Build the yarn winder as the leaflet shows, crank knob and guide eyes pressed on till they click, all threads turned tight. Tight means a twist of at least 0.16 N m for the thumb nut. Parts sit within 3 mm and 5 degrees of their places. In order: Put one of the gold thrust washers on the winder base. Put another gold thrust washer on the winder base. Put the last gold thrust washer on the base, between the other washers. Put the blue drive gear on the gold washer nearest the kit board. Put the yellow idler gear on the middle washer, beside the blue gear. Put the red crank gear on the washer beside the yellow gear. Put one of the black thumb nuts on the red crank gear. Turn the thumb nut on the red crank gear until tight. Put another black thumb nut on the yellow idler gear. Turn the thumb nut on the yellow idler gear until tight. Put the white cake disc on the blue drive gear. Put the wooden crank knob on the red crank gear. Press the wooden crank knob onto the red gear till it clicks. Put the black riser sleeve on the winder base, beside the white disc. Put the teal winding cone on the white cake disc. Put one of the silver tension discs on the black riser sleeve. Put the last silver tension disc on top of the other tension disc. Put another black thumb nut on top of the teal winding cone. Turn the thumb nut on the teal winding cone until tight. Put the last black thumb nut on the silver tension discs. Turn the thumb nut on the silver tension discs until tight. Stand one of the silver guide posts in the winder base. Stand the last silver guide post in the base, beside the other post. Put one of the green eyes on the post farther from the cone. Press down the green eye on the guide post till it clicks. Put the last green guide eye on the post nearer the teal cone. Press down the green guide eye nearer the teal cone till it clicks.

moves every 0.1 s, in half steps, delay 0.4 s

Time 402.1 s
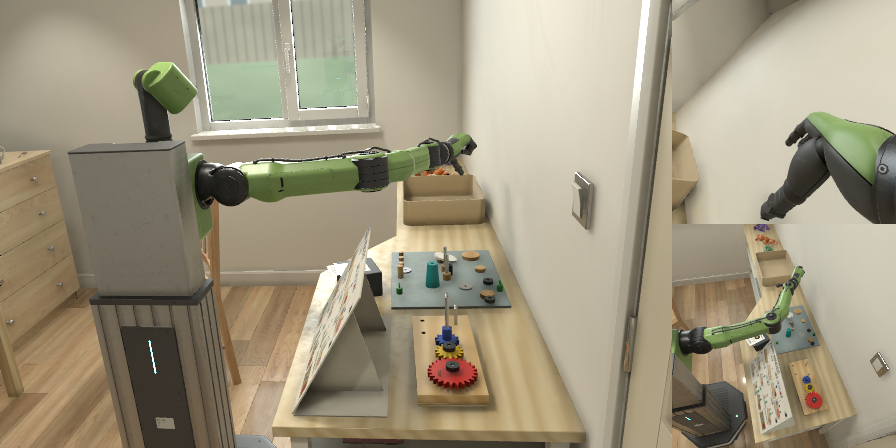C518 R596599691556564553546423544059t515496625i515597626m507543574r490540566e516583594

R523458459519534506500
R521454455517534507500
R517460454519532511500
R514462451518532513500
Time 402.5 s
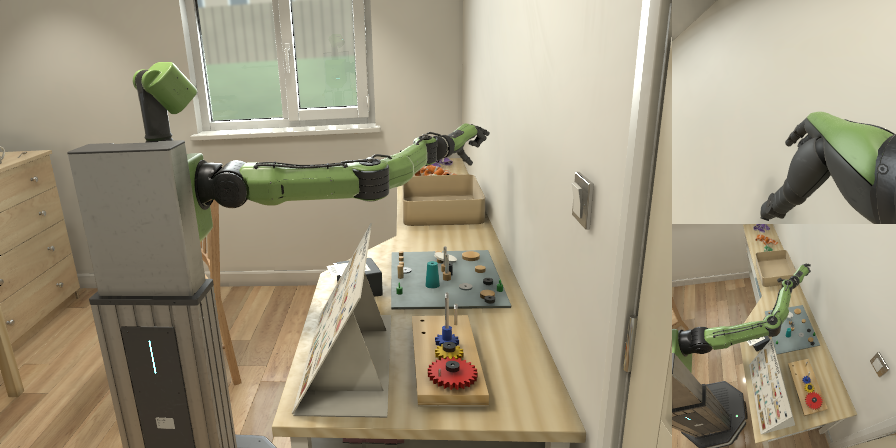C518 R602590683567557547555419520059t515496625i515597626m507543574r490540566e516588594

R509468450518532516500
R505480451517530520500
R501492456517528523500
R498510463516526524500
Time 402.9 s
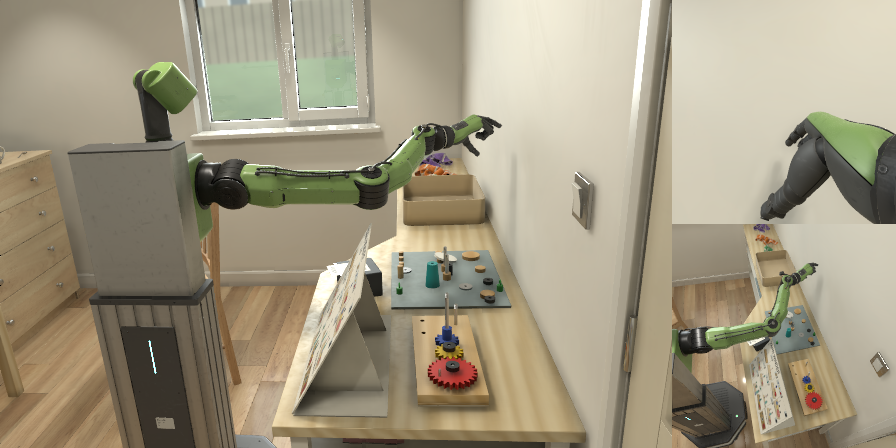C518 R607581673574557537563423493059t515496625i515597626m507543574r490540566e516594598

R495524472514524526500
R490542481513522530500
R487556491512520532500
R483570501512518532500
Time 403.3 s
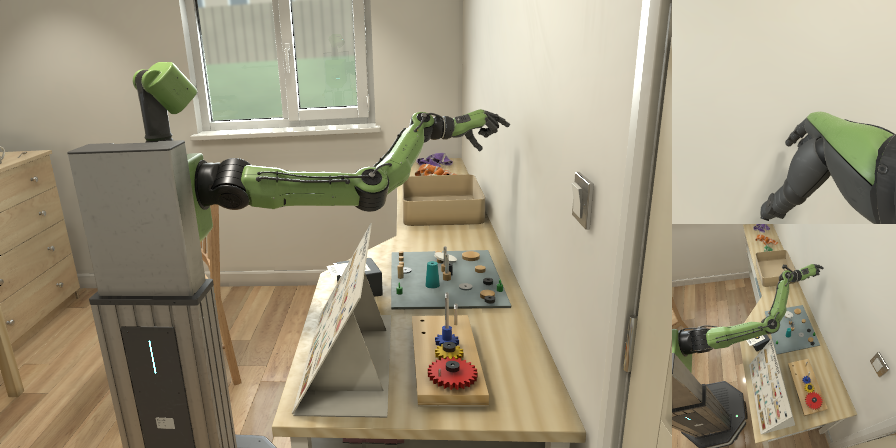C518 R608579665571563530570434473059t515496625i515597626m507543574r490540566e515596601

R482580505512518532500
R477590511512518532500
R474598514511518533500
R470602519509518532500
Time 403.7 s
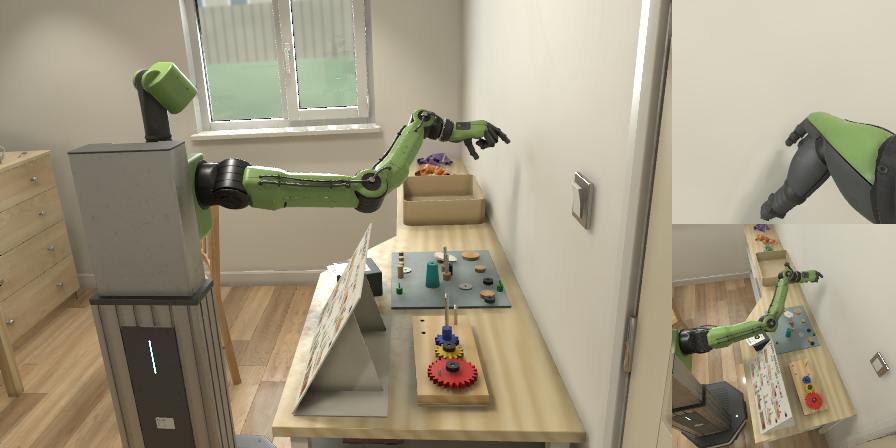C518 R605589661561575527577453457059t515496625i515597626m507543574r490540566e514599607

R469602520508518531500
R466600521506518529500
R466598521506518529500
R462600522506518527500
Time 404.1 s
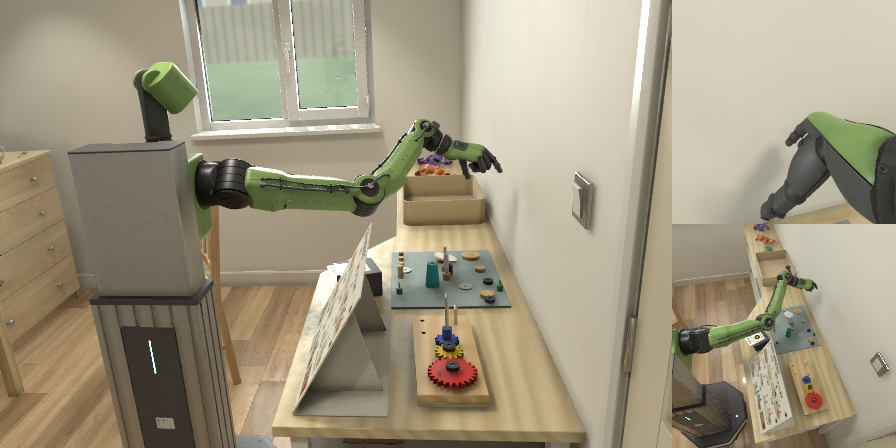C518 R599611665544586526578478442059t515496625i515597626m507543574r490540566e511605616

R460598524504516525500
R459598523503516524500
R459596520503516524500
R459592517501514520500
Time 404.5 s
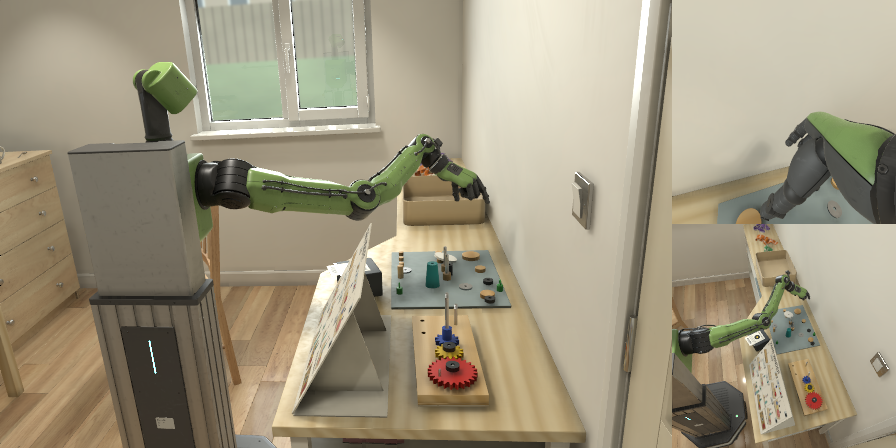C518 R593629668531591526574494433059t515496625i515597626m507543574r490540566e509609622

R463584515500512518500
R467574511498508514500
R472562508498506511500
R478548504499504507500
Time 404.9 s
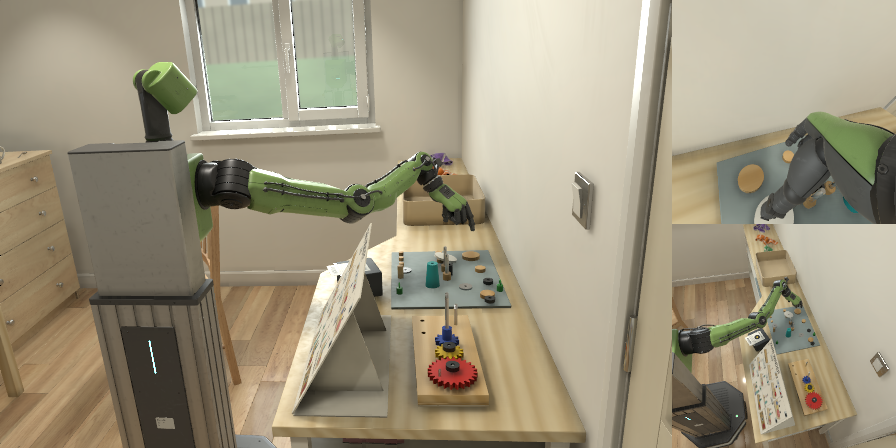C518 R583652673517595525565509424059t515496625i515597626m507543574r490540566e504614630

R485536502499502504500
R492520501
R497508500
hold
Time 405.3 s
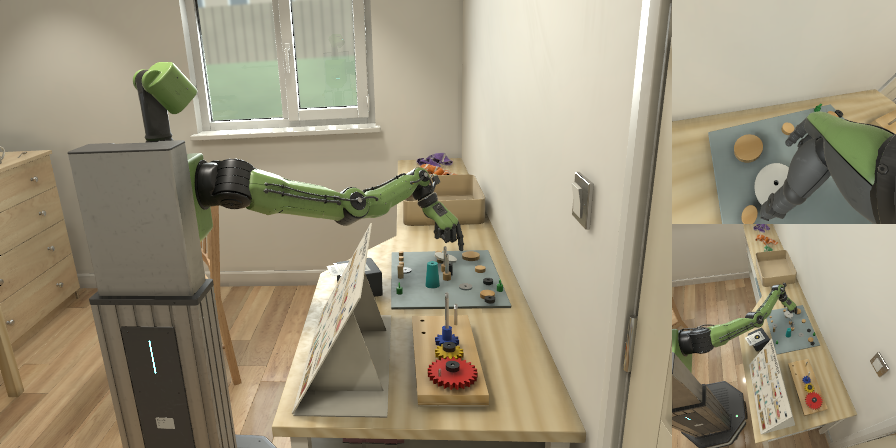C518 R577665675510597524560513421059t515496625i515597626m507543574r490540566e501617634

hold
R497510500t500503500i500498500
R496520499t500503501i500496501
R496526499499500502500t500502500i500498500
R498522499t500503500i500497500
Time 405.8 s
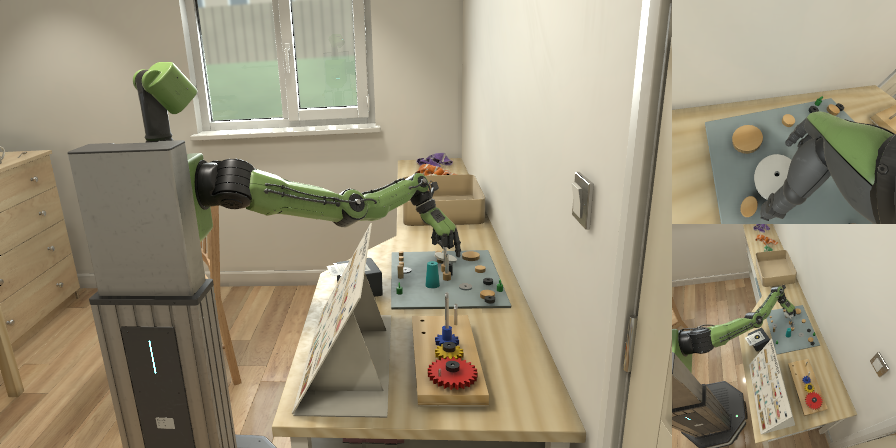C518 R576668675509597523560513421059t515496625i515597626m507543574r490540566e500618634

R499520502500498500500t500508501i500492501m500500497r500500498
R499516502t500500499i500501499m500501500r500500501
R500512500500498500500r500500501
R500508500t500496499i500505499
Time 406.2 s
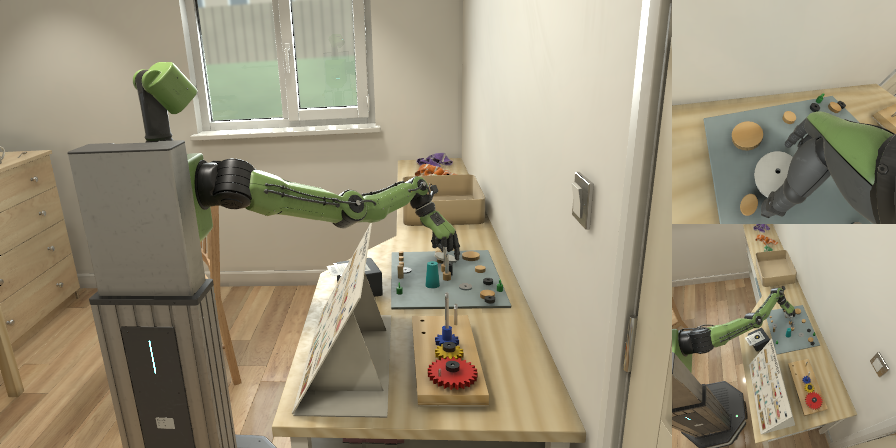C518 R575671675509597523560513421055t515498625i515594626m507543574r490540566e500619635

R500504500
hold
Ri500501500
Rt500505500i500495500
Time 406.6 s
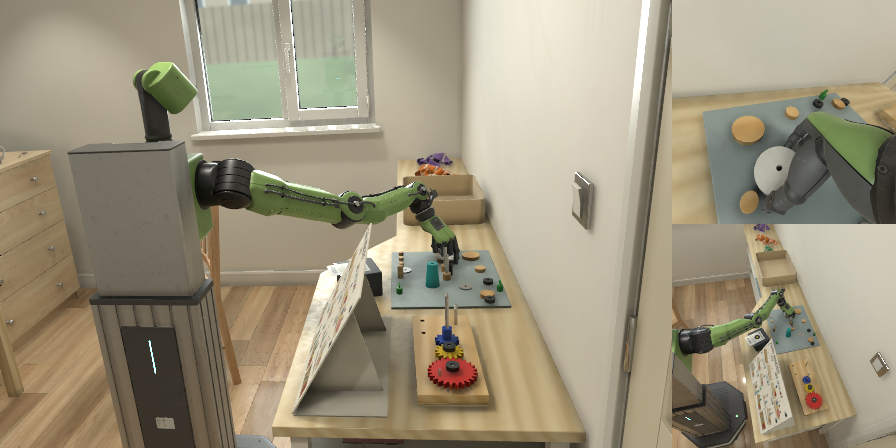C518 R575675675509597523561513422052t515501625i515593625m507544574r490540566e499620635

hold
Rt500505500
Rt500505500i500495500
Rt500505500i500494500
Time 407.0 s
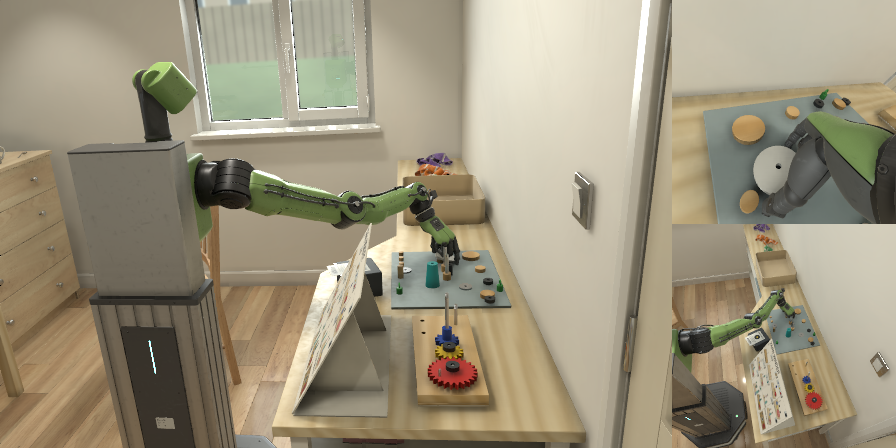C518 R575675675509597523561513422055t515499624i515594625m507544574r490540566e499620635

Rt500505500
Rt500504500i500494500
Rt500501500i500497500
Rt500507500i500491500m500499499r500500498
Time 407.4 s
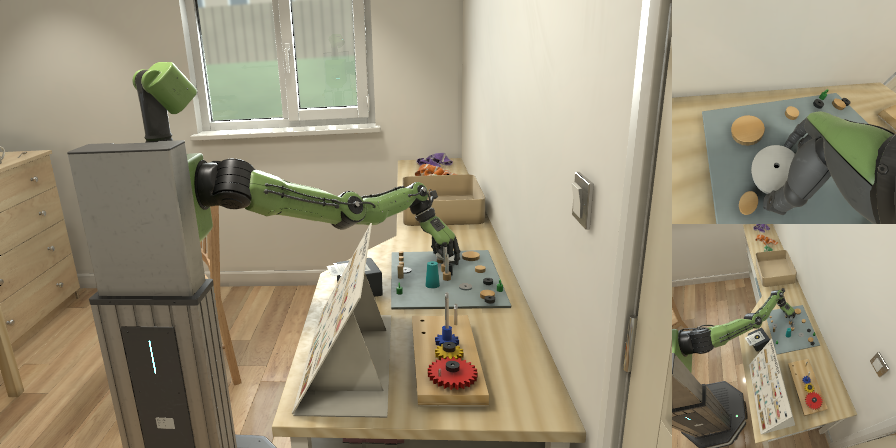C518 R575675675509597523561513422045t515507624i515589625m507544574r490540566e499620635

Rt500512500i500486500m500500497r500500497
R500498503t501515499i501484500
R499494502t501515499i501484499m500500497r500500497
R499486502500502500500t501515499m500500497r500500497
R500480500m500500497
R501474498500504500500m500500497r500500497
R500468500
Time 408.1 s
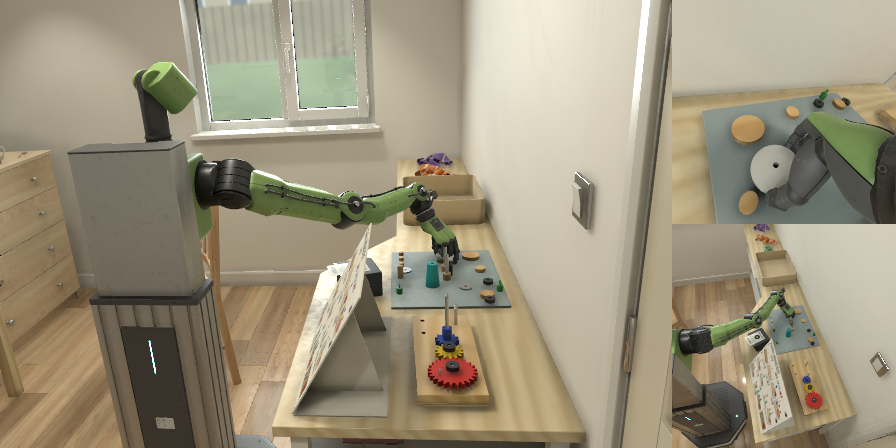C518 R575675675509597523561513422041t515509625i515585625m507544572r490540564e499620635

R500470500m500500497r500501497
R500484500500502500500
Rm500500497r500501498
hold
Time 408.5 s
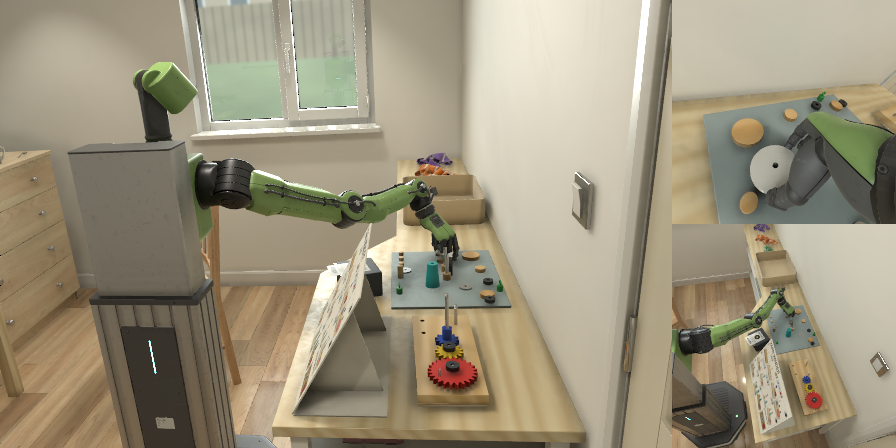C518 R575672675509597523560513421040t515509625i515585625m507544568r490540560e499619635

hold
R517470496500496494500m500501498r500501499
R533440492501490487500
R546418487502486480500
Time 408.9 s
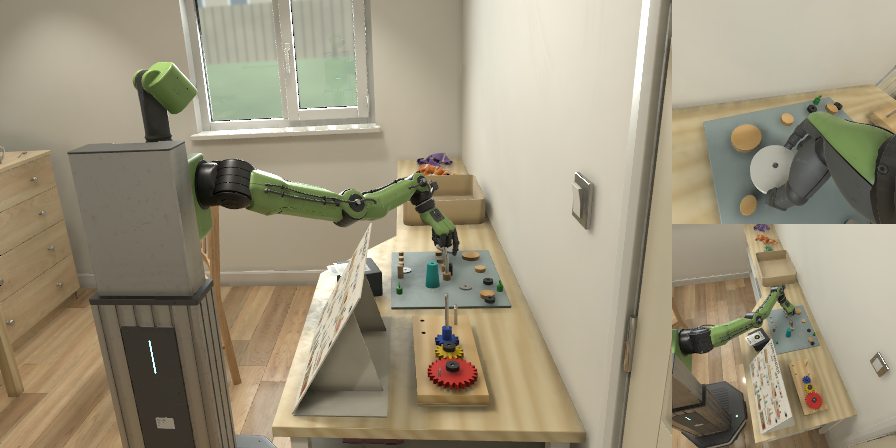C518 R575668675509597523558513420040t515509625i515585625m507544565r490541557e500618634

R547412488502484480500
R549404487501484477500
R546400487501484474500
R544400486500484473500
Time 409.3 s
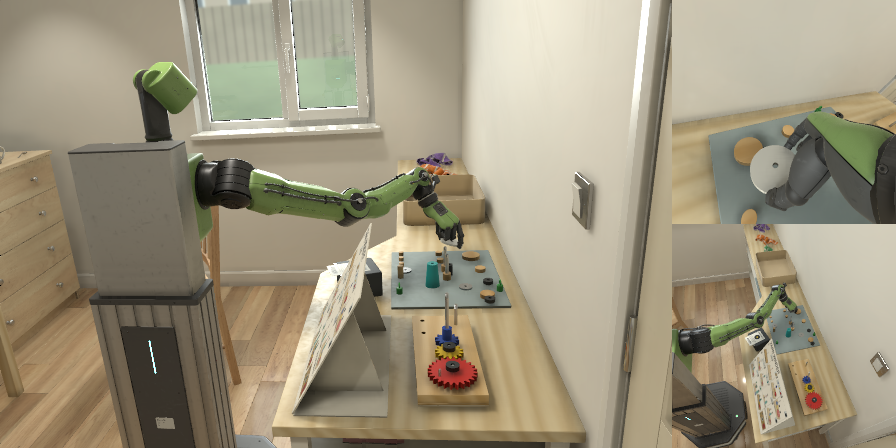C518 R580660674514596524563510423041t515509625i515585625m507545562r490542556e501617633

R542398486500484473500
R539398486500484473500
R536398486500484473500
R533398486499484470500
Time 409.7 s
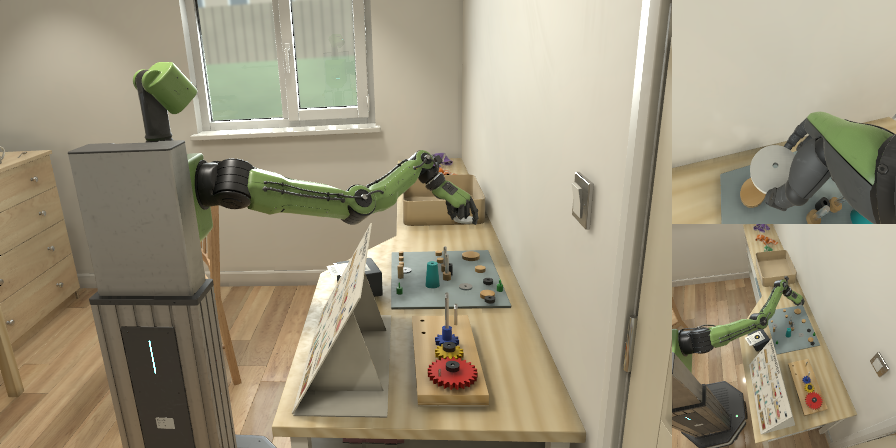C518 R590641672527593527572499430041t515509625i515585625m507545562r490542556e506613626

R532396485498484469500
R529396485498484466500
R527394487498484466500
R524398491496482465500
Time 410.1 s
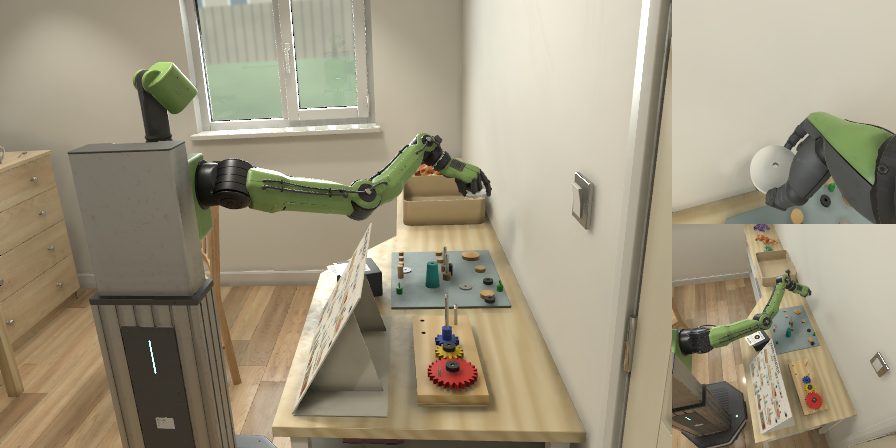C518 R600617668542585531578483440041t515509625i515585625m507545562r490542556e510607619

R521402494496482465500
R517414499495482463500
R514424502493482465500
R511440509493480465500
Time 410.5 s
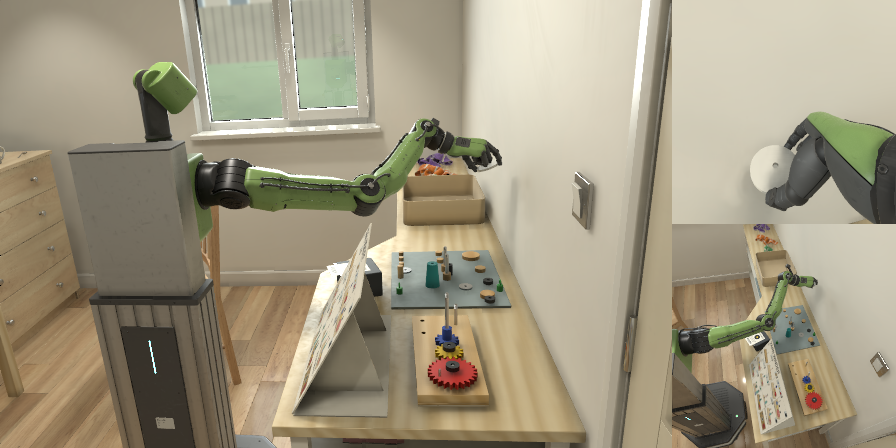C518 R605598666556576534579466449041t515509625i515585625m507545562r490542556e513603613

R510456516494478468500
R506476527492474472500
R505492531491472474500
R501510535490468478500
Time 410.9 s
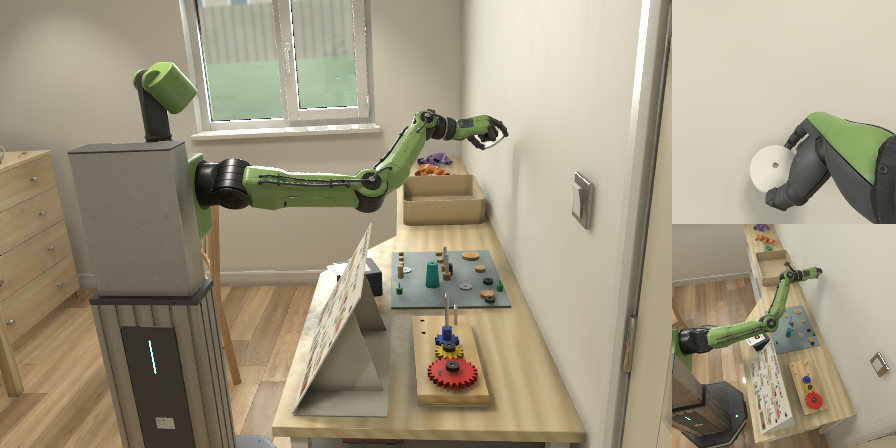C518 R609580666568562539573444461041t515509625i515585625m507545562r490542556e514598606

R498522536487466481500
R492530536488464487500
R488534535488464489500
R485540532487464494500
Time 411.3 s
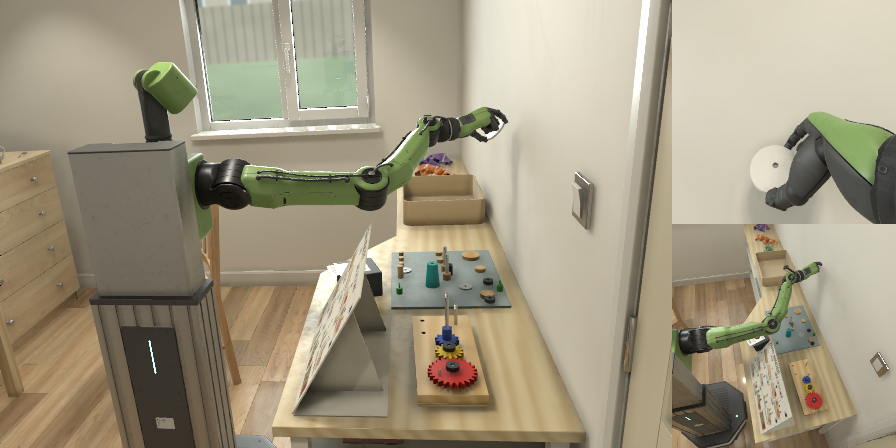C518 R610576673571550551566427480041t515509625i515585625m507545562r490542556e516594598

R483542528486464495500
R479542524484462497500
R474542520483462501500
R470540516482464503500
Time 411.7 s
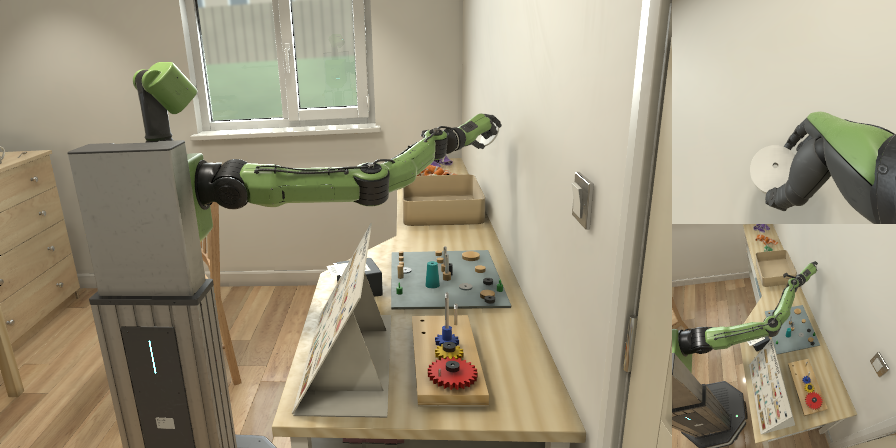C518 R609582679562549561562421500041t515509625i515585625m507545562r490542556e516591595

R465538512482464503500
R462544510480464504500
R462538507479466506500
R459536504479466506500
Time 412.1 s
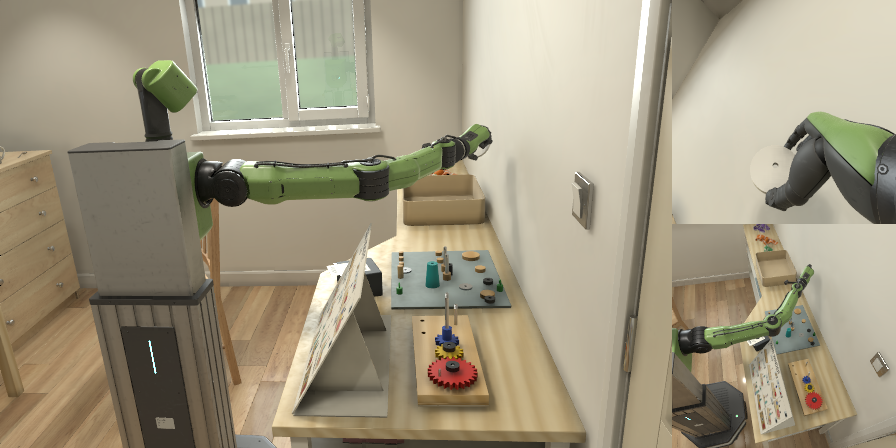C518 R604591684545556569557422525041t515509625i515585625m507545562r490542556e516588594

R456534501481466507500
R453534499479466508500
R452534498476468509500
R451530495476468509500
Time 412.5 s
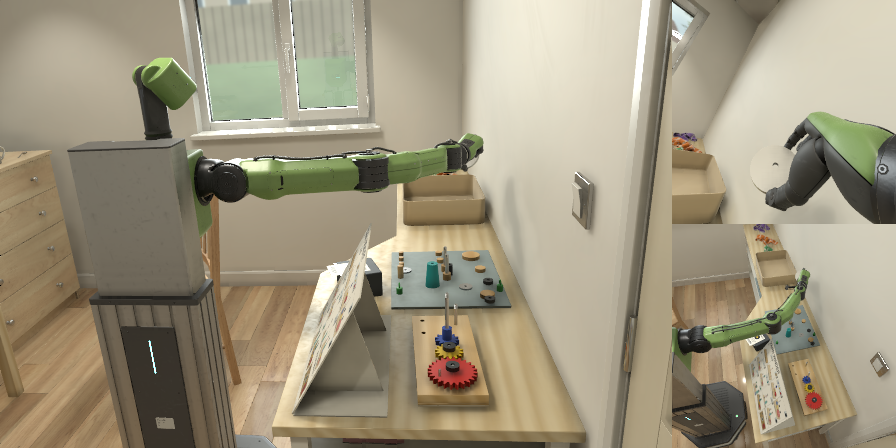C518 R595600686527567570551429549041t515509625i515585625m507545562r490542556e516583594

R447532491478468510500
R445530489478468510500
R445530489476468509500
R445530487476470509500
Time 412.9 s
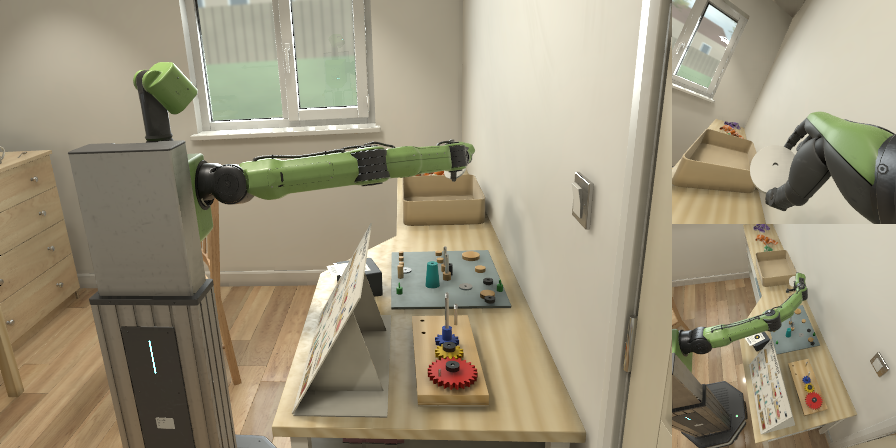C518 R584609685505579561539442572041t515509625i515585625m507545562r490542556e516578597

R444528485475470510500
R442526484475470510500
R442526481475470510500
R442526481477470511500
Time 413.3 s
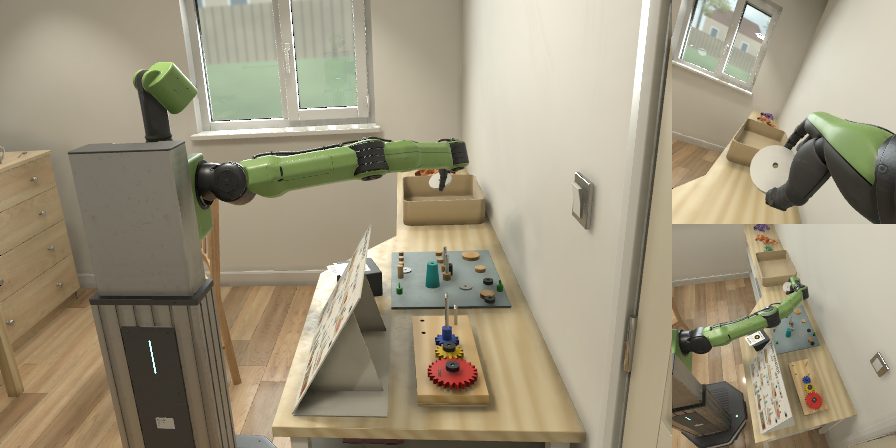C518 R572615683487587547524457587041t515509625i515585625m507545562r490542556e515576600

R442526481477470511500
R443524480475470510500
R443524477475470510500
R445522478477470511500
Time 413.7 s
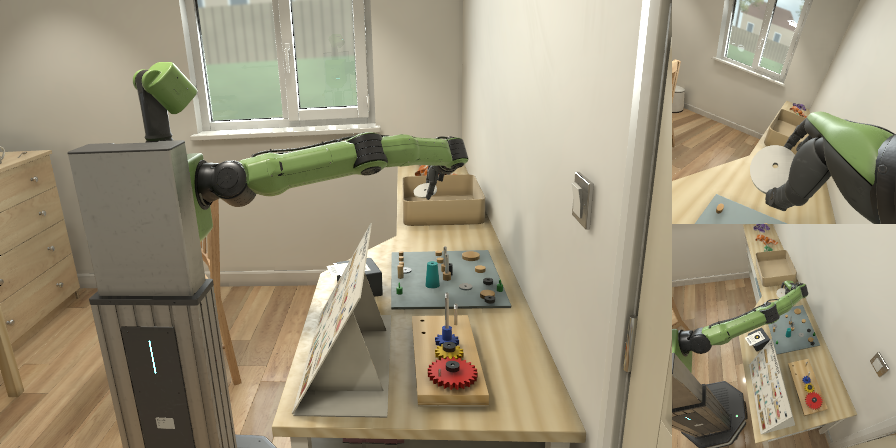C518 R560621678472592527507474596041t515509625i515585625m507545562r490542556e515573604

R446522479478472510500
R455518482481476510500
R464514484483480507500
R478506492490488505500
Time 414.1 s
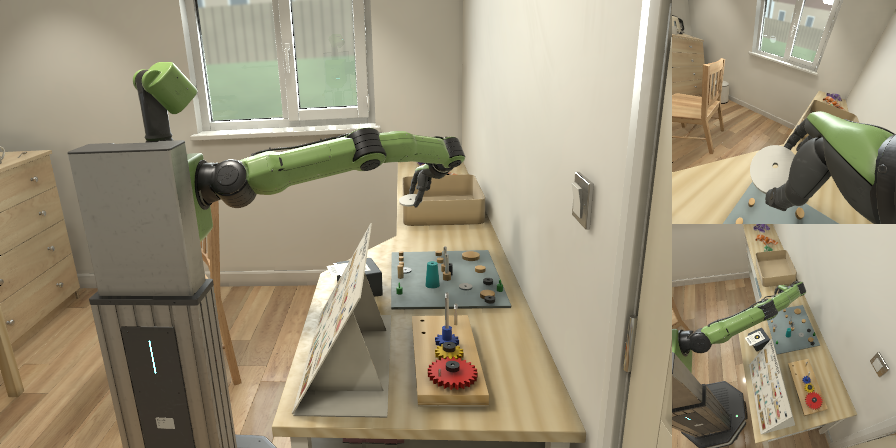C518 R550626674463593507490488599041t515509625i515585625m507545562r490542556e514572608

hold
hold
hold
R500500500 B500500497
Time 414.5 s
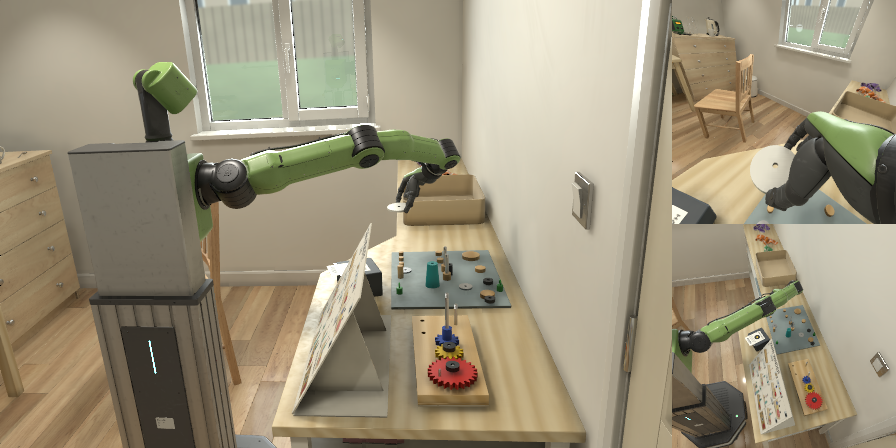C518 R541629670458590489475500597041t515509625i515585625m507545562r490542556e513571612

B500500489
B500500477
B500500464
R501498496 B500500452
R502498497 B500500442
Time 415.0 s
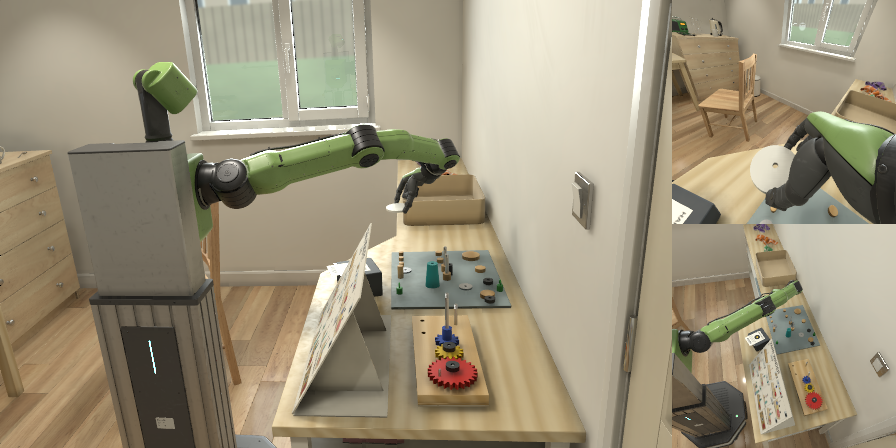C518 R541629669458590489474500597041t515509625i515585625m507545562r490542556e513571613

R502500497 B500500434
B500500427
B500500422
B500500419
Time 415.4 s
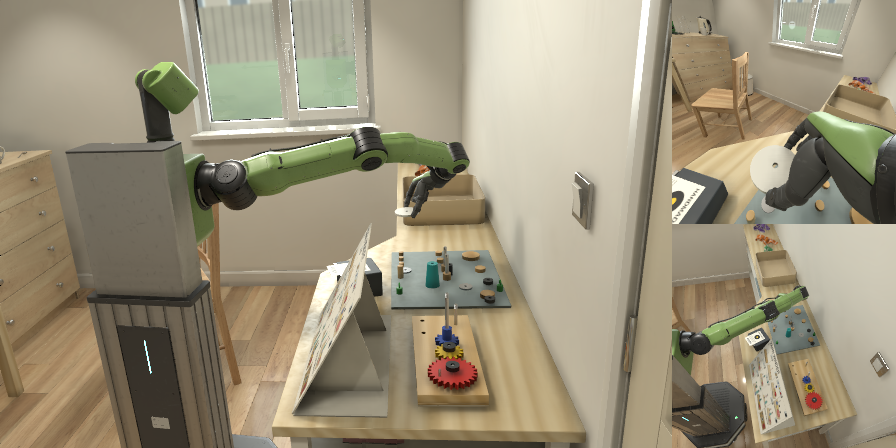C518 R548629655457590492483500599041t515509625i515585625m507545562r490542556e515571601

B500500417
R498498499 B500500418
B500500421
B500500426
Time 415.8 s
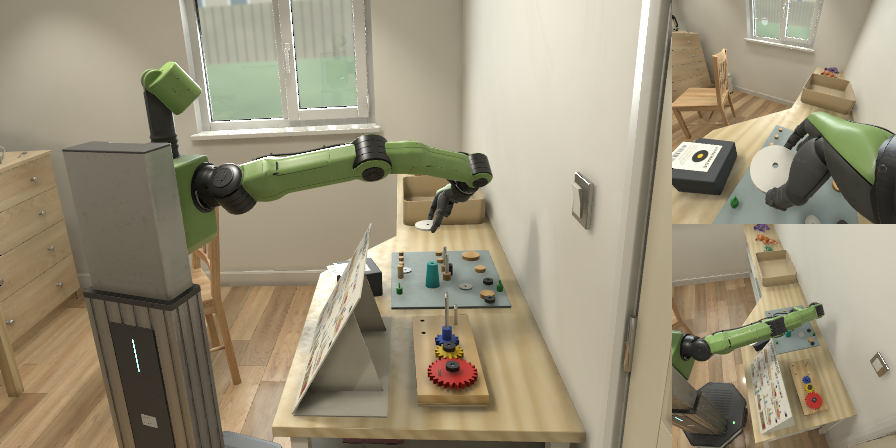C518 R560629615456590503507500600041t515509625i515585625m507545562r490542556e515571567

B500500432
B500500440
B500500450
R500500504 B500500462
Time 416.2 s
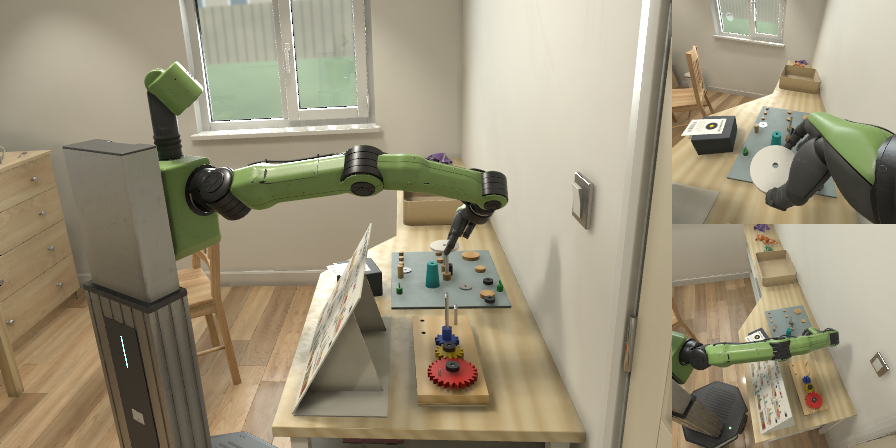C518 R563629579458590512527500596041t515509625i515585625m507545562r490542556e510571545

B500500474
B500500486
R502498506
hold
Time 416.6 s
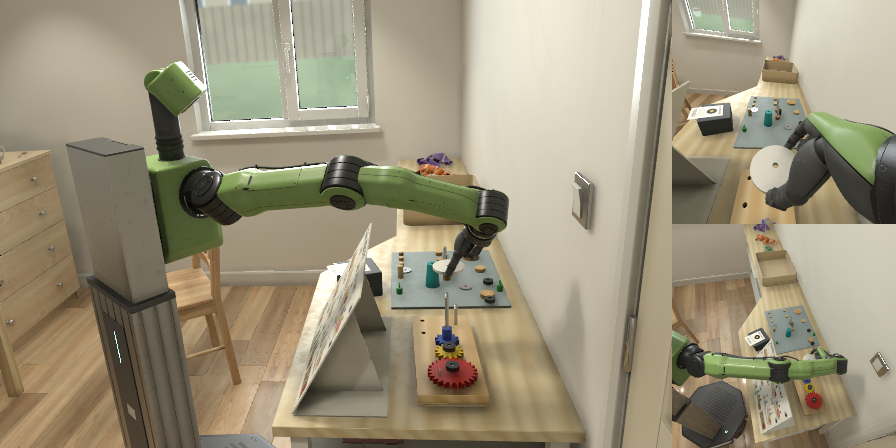C518 R559629549460590519543500590041t515509625i515585625m507545562r490542556e502571524

hold
R498500500
hold
hold
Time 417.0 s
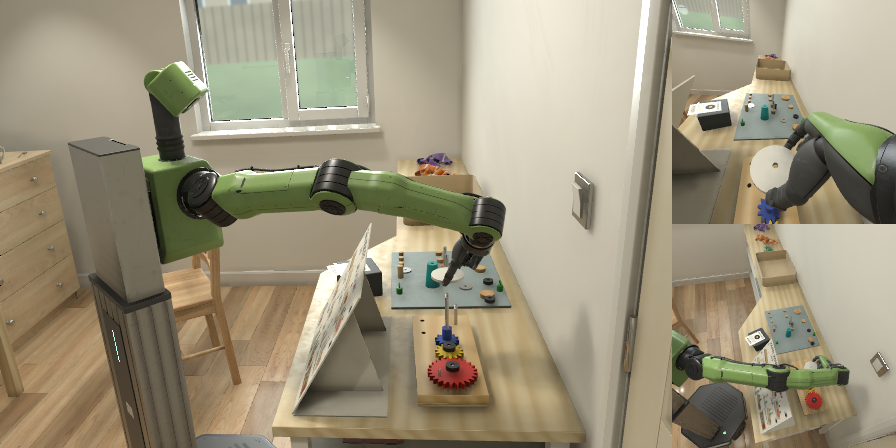C518 R557629541462590521548500588041t515509625i515585625m507545562r490542556e498571519

R500502500
R498516494500502500500
R496532490500504500500
R496538488500506500500
R496532490
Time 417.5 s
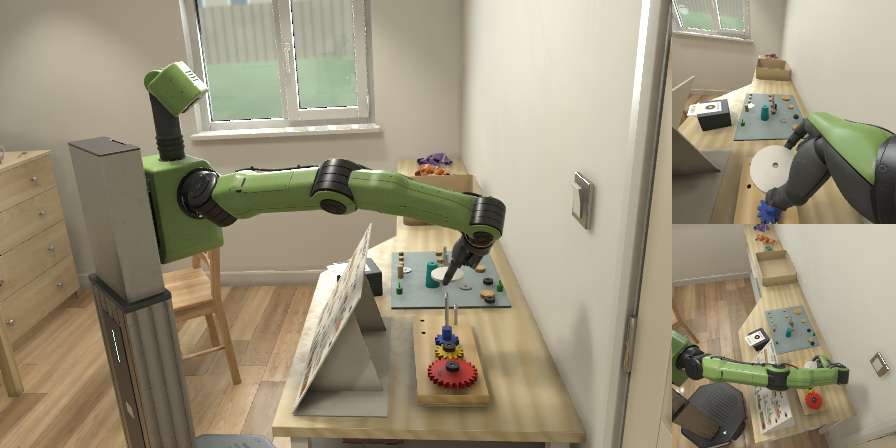C518 R557629541461590521547500588041t515509625i515585625m507545562r490542556e498571519

R498518494
hold
hold
hold
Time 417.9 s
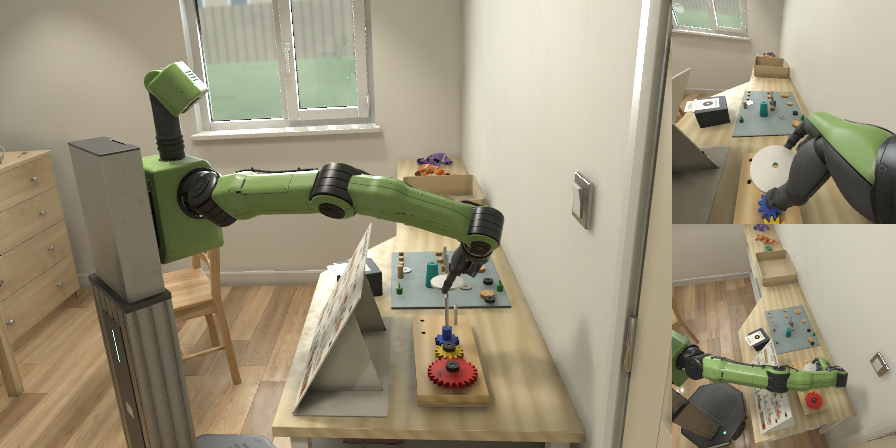C518 R557634539462590522550500587041t515509625i515585625m507545562r490542556e498573517

R500502500500502502500
R500506500498504504500
R500510500498504504500
R500510502498504502500
R500508500
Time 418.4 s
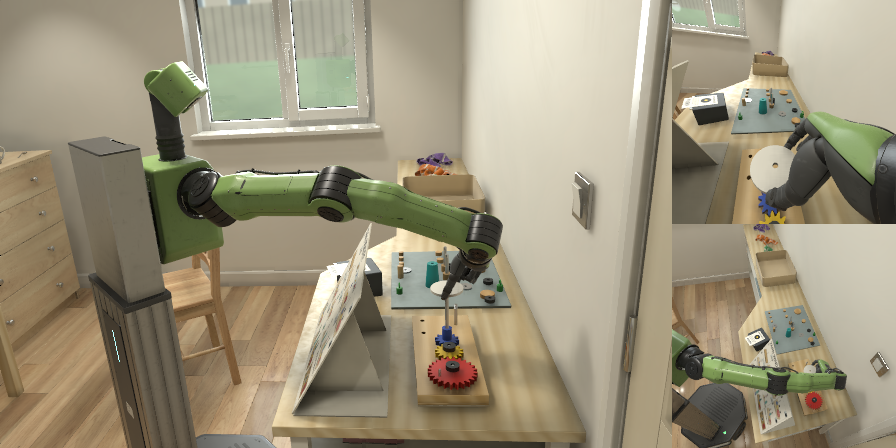C518 R557637538462590522550500586041t515509625i515585625m507545562r490542556e498574516

R500508500500502500500
R500508500500502500500
R500508500500502500500
R500510500500504500500
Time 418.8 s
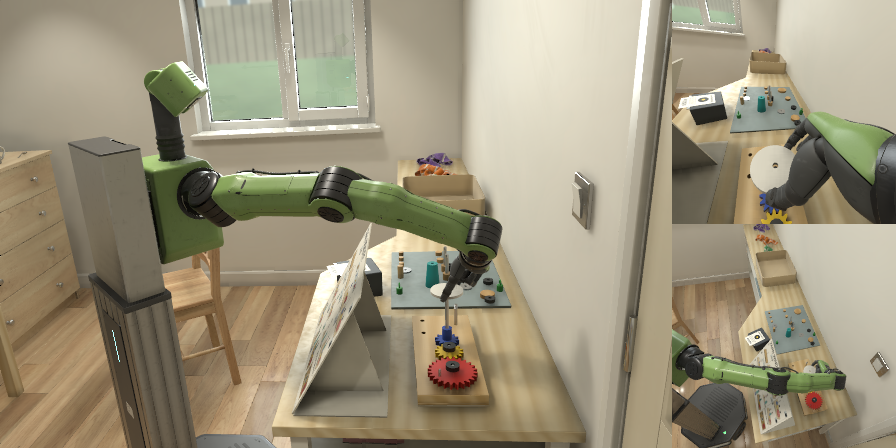C518 R556639538461590522553502585041t515509625i515585625m507545562r490542556e498574516

R500510500
R500510500500504500500
R500510500
R498512500500504500500
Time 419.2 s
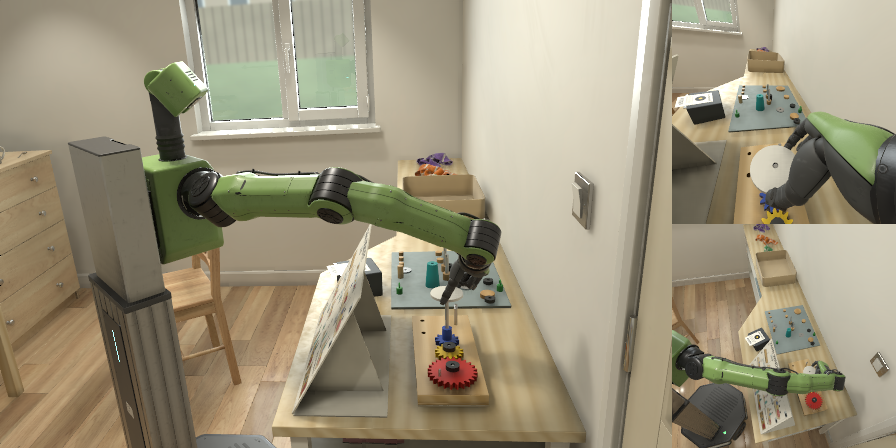C518 R556640538461590522554502584041t515509625i515585625m507545562r490542556e497575516

R498512500
R500512500500504500500
R500512500500504498500
R500512500500504500500
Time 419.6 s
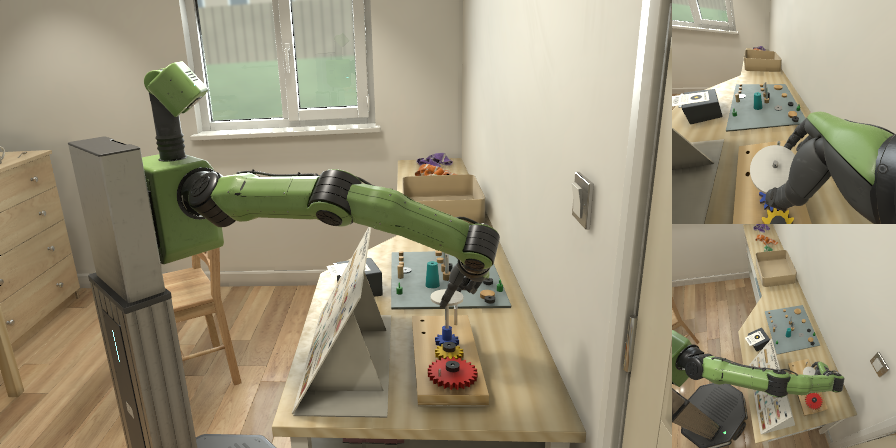C518 R556643538462590523556502583041t515509625i515585625m507545562r490542556e497575515

R498510500500504500500
R500510500500504500500
R500512500500504500500
R500512500500504500500
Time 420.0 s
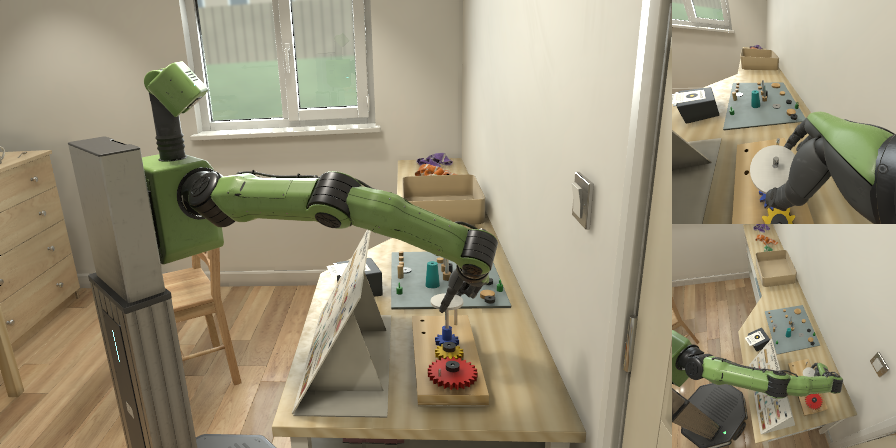C518 R556645538463590524558502581041t515509625i515585625m507545562r490542556e497576514

R500512500500504500500
R500512500500504500500
R498512500500504500500
R498512500500504500500
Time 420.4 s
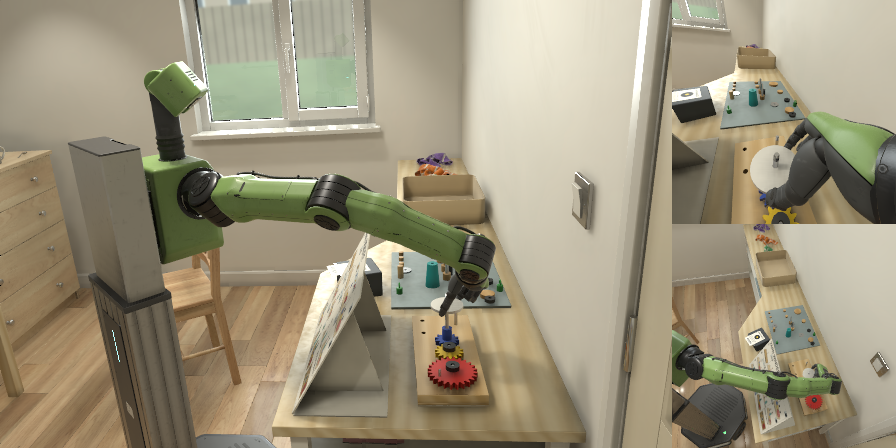C518 R556648538463590525561502580041t515509625i515585625m507545562r490542556e496577514

R500510500500504500500
R500510500500504500500
R500512500500506500500
R500512500
